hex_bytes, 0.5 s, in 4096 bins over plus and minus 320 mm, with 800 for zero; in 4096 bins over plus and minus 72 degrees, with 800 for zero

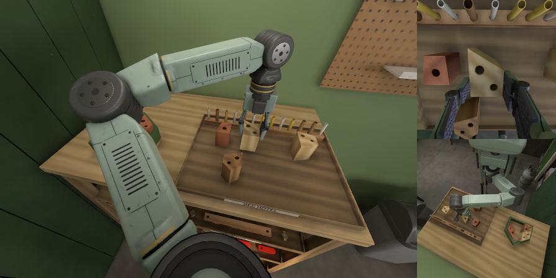R 144 351 394, 1 100 -1, 98 -1 -22, 55. Base. Head 2 45. Camera 450, 0 70 71, 100 0 0

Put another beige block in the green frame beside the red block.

7906746248008008009D8800800800800800
